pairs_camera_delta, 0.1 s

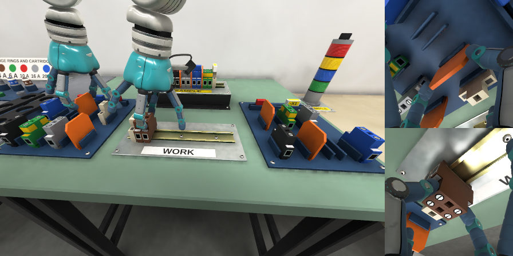R -95 -23 300, -24 77 59, -7 59 -81, 34, tips 0 -23 122, 75 0 122, 0 25 123, -75 0 122. L -271 -73 350, -23 78 58, 6 -59 81, 51, tips 0 32 122, 80 0 120, 0 -33 123, -85 0 118. Base. Head 7 36. Camera 206, 0 -81 -59

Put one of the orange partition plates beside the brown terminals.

R: position x=+1 y=+0 z=+0 grip=+3 thumb thumb_x=+0 thumb_y=-3 thumb_z=+0 index index_x=+0 index_y=+0 index_z=+0 middle middle_x=+0 middle_y=+3 middle_z=+0 ring ring_x=+0 ring_y=+0 ring_z=+0 | L: position x=+0 y=+0 z=+0 grip=-15 thumb thumb_x=+0 thumb_y=-26 thumb_z=-12 index index_x=+0 index_y=+0 index_z=+0 middle middle_x=+0 middle_y=+38 middle_z=-20 ring ring_x=-1 ring_y=+0 ring_z=+0 | base forward=+0 left=+0 turn_left=+0.0
